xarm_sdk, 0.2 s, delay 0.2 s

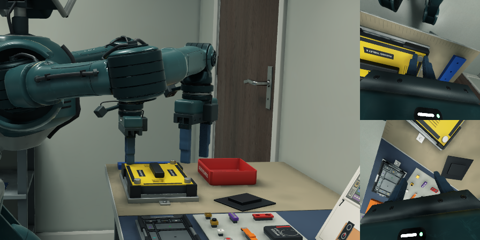R 411 -204 133, 0 0 -100, 67 74 0, 70. L 301 107 56, 1 0 -100, -7 100 0, 14. Base. Camera 160 -1318 371, 19 97 -14, 98 -19 3
right.set_servo_cartesian([410.9, -203.6, 133.2, -179.9, 0.1, 138.1])
right.set_gripper_position(538)
left.set_servo_cartesian([300.6, 106.9, 56.4, 179.8, 0.5, -176.0])
left.set_gripper_position(112)
base.move(0.0, 0.0, 0.0)

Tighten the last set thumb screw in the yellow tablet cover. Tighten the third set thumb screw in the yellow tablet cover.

right.set_servo_cartesian([411.1, -203.6, 133.4, -179.9, 0.1, 138.1])
left.set_servo_cartesian([300.4, 107.0, 56.4, 179.7, 0.6, -161.7])
left.set_gripper_position(0)
